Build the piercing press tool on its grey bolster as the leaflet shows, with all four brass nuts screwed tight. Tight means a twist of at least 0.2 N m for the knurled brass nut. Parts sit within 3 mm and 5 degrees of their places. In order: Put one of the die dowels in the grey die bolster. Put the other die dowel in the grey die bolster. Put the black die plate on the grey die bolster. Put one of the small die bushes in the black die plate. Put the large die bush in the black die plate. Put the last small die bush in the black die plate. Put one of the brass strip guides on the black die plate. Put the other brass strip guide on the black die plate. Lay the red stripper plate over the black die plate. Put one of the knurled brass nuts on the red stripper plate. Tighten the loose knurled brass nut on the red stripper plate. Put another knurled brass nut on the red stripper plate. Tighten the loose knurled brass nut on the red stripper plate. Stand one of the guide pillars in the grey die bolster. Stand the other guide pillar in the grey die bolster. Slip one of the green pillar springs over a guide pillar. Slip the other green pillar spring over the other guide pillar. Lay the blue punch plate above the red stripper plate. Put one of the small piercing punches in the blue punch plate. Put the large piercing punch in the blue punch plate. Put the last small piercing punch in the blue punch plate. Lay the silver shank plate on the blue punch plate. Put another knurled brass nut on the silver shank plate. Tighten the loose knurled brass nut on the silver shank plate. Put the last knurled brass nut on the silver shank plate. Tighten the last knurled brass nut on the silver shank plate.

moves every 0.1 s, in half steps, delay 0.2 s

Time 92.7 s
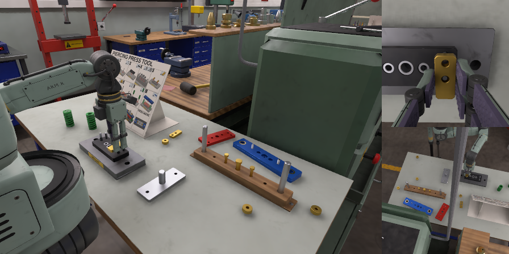C528 R441596413500600501572500431024e371556360

R500504494
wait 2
R500500496
R500498496
hold
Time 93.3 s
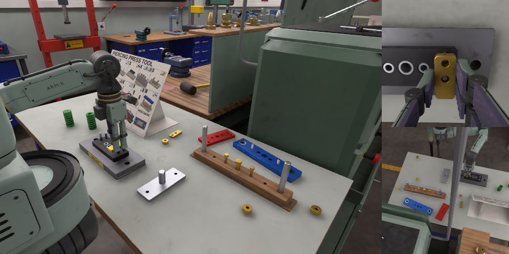C528 R441596413500600501572501431024e371556360

R502498496
hold
R502500496
R502502496
R502504496
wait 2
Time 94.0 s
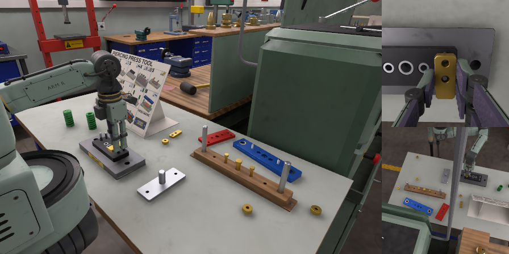C528 R441596413500600501572501431024e371556360

R502492496
R502480496e502482498
R500474498
R500476502
R500488504
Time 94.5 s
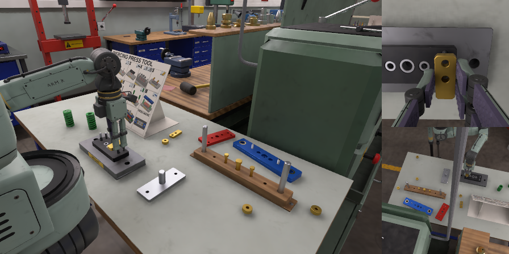C528 R441592413500600500572500431024e372554360

R500496502500502500500
hold
hold
R500510502
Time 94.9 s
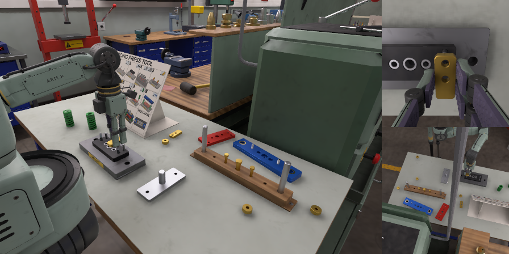C528 R441591414500600500572500430024e372553360

R502518504
R502518502
R500514500
R500516500
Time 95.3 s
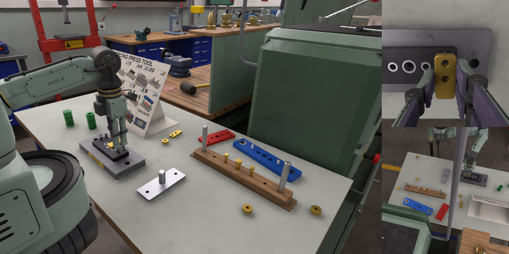C528 R441593414500600500572500430024e372555361

R500520500
R500522500
hold
hold
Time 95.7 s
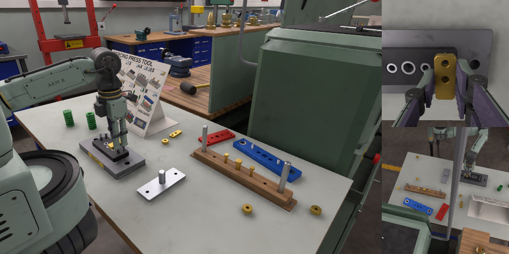C528 R441594414500600501572500430024e372556361

hold
R500506500
R500498500
R498498500
Re498494496
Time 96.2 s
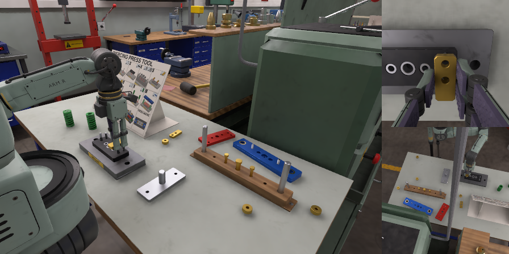C528 R441594414500600500572500430024e372556361

R498502498
R500506500
R500510500
R500510500
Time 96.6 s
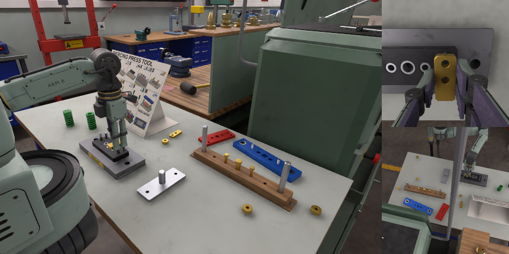C528 R441595414500600500572500430024e372556360

hold
hold
hold
R500512500
R500524500
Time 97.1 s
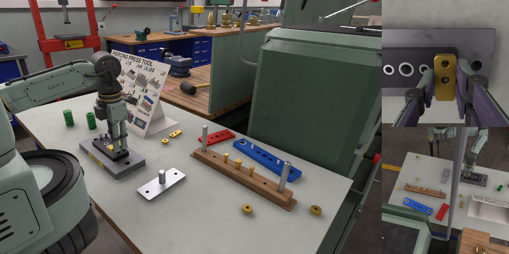C528 R441596414500600500572500430024e371556360

R500526500
R500518500e498504498
hold
hold
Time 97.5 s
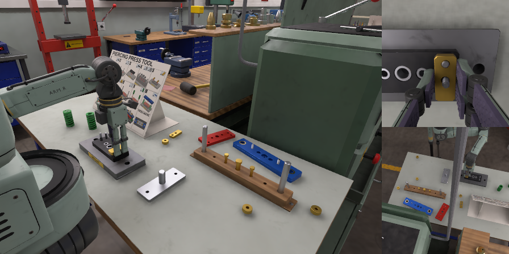C528 R441601414500600500572500430024e371559360

hold
R500502500500498500510
hold
R500502500500500500500
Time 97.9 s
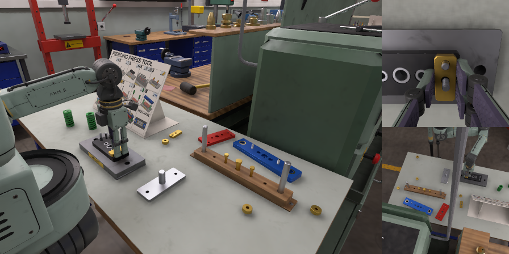C528 R441601414500600500572500431024e371559360

hold
hold
hold
hold
hold
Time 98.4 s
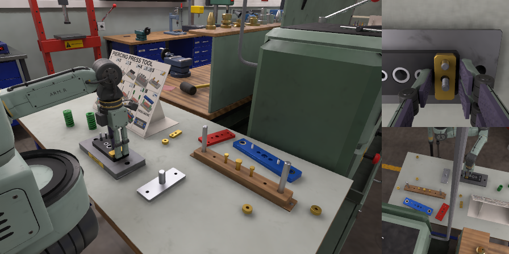C528 R441601414500600500572500431033e371559360

R502472502500500500508
R510444506
R540442517500498500500e533460533
R573464530500496500500e553462557
R593488538500494500500e566474568
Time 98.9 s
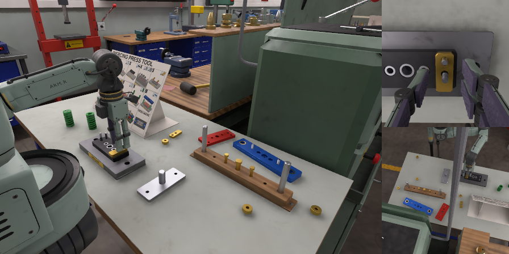C528 R444592415500600500573500431042e374554363

R591512536500494500500e566488564
R563532525
R534542513
R512532506
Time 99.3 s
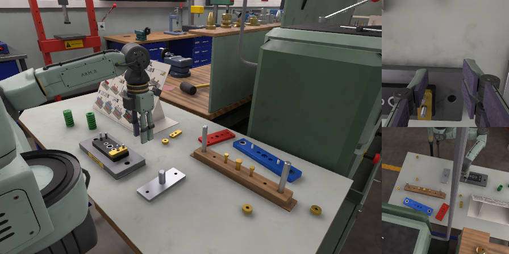C528 R462593423499600500575500434042e387551376

R502512502500500498500
hold
hold
B500501500
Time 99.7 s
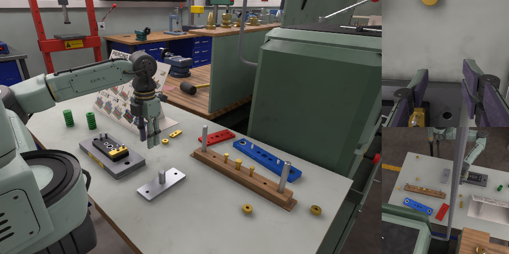C528 R464597423500600500575500434042e388553378

B500505500
B500512500
B500521500
B500529500
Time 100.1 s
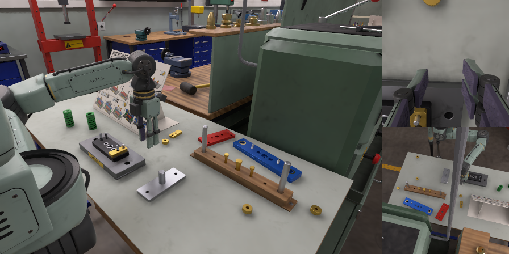C528 R462597425500600500575500434042e386553379

B500533500
B500536500
B500536500
B500533500
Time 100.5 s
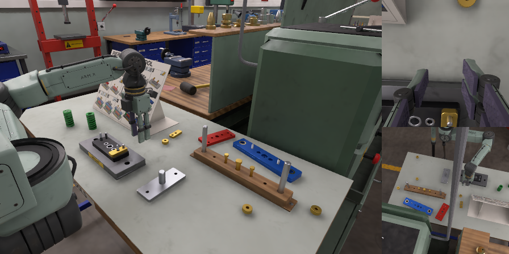C528 R452597435500600500575500434042e376553389

B501528500
B501521500
B500513500
hold
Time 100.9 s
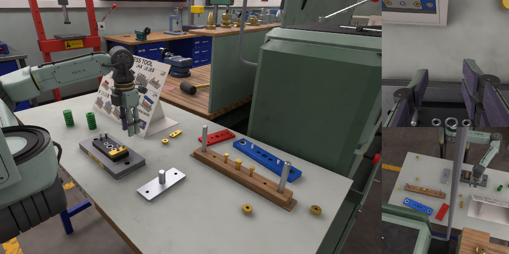C528 R443598444500600500575499434042e367553398

hold
hold
hold
hold
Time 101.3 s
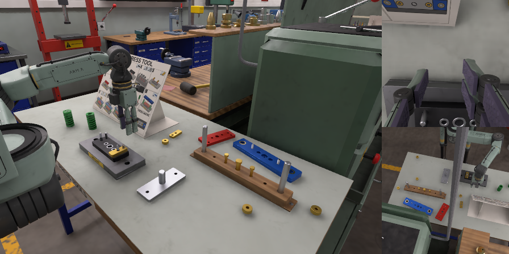C528 R442597444500600500575500434042e366553398

hold
R504500500
R526498495
R554498489500498500500
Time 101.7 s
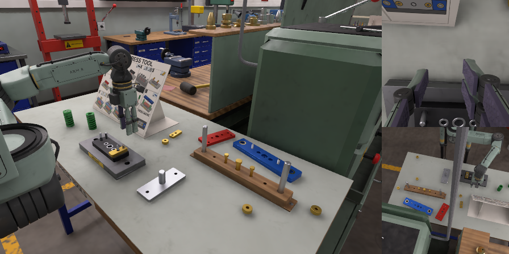C528 R442597444500600500575500434042e366553399

R578496486500496500500e549486533
R592494488500494500500e565482540
R598494500e577484544
R594494520500496500500e583488542
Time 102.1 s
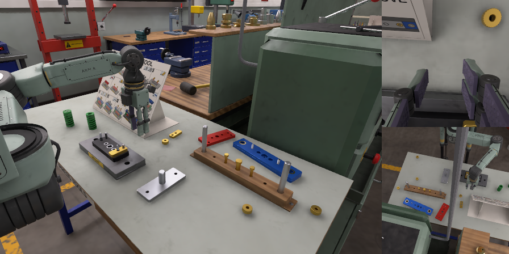C528 R458597442500600500577500436042e376551406

R585494544500494500500e585492538
R574494562e583496532
R562500573502496498500e581502528
R552510573502496498500e573506522
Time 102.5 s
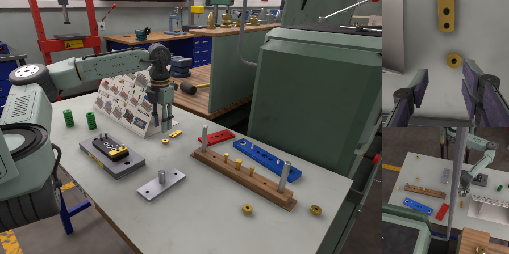C528 R476595450500600499579500438042e395549414

R533528551502498500500e546516515
R517538526e520520510
R502528510
hold
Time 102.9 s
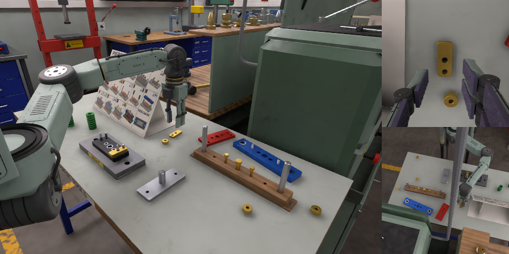C528 R485600461499600499580500440042e407552418

hold
hold
R500520500
R502540500
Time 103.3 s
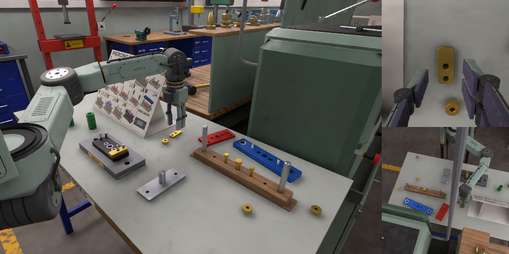C528 R485601462500600500580500440042e406552418

R502548500500498500500
R500538500
R500522500
hold
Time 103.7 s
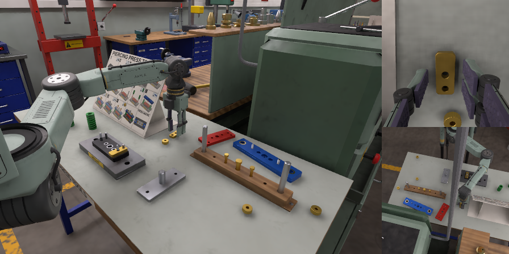C528 R485610462500600500580500440042e406557419

R500500500
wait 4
R500498500
hold
hold
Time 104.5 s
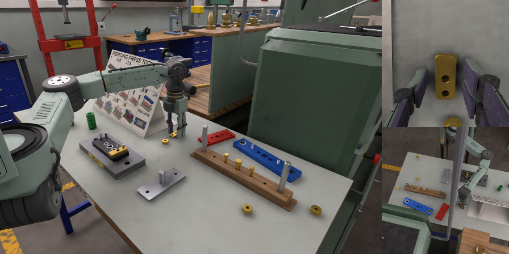C528 R485611462500600500580500441042e406558419

hold
R500500500500500500460
R500500500500500500460
R500500500500500500460
hold
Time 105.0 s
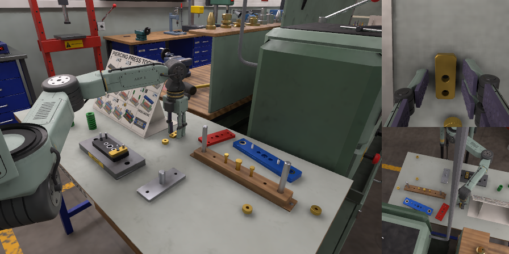C528 R485611462500600500580500441036e406558419

hold
hold
hold
hold
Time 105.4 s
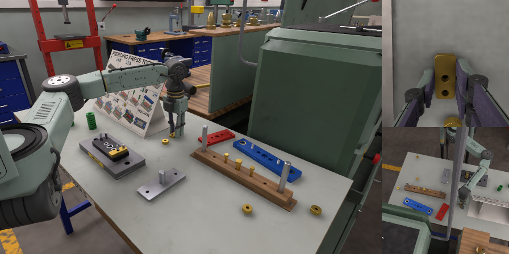C528 R485611462500600500580500441024e406558419

R500484500e502484498
R500454500
R500422500
R500402500e512454492
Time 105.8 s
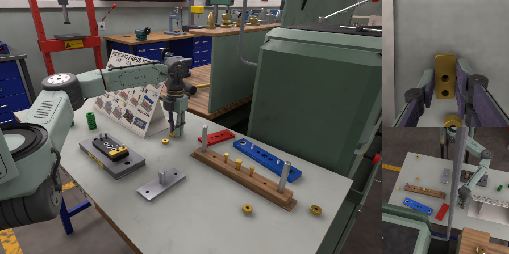C528 R485606462500600500580500441024e406555419

R502392498e520444490
R502390498e522446487
R496392498e520448486
R488398496500498500500e512450484
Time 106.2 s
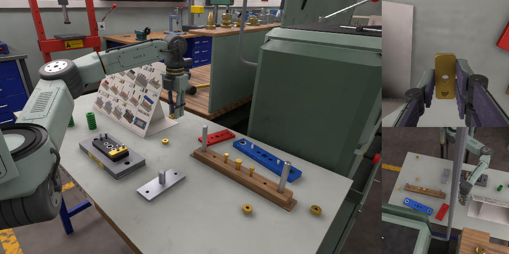C528 R485583461500600500580500440024e410544416

R478418489500482500500
R464460483500456500500
R454492481500438500500e452484483
R451506479498432500500e448486481
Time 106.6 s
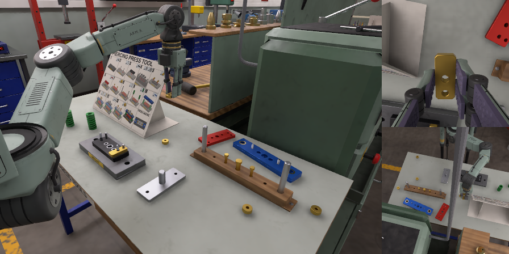C528 R480567459500600501589500454024e408535413

R453508477498432500500e447488479
R453510479498432500500e447490477
R451510479500432500500e449488475
R451510479500432500500e449486473
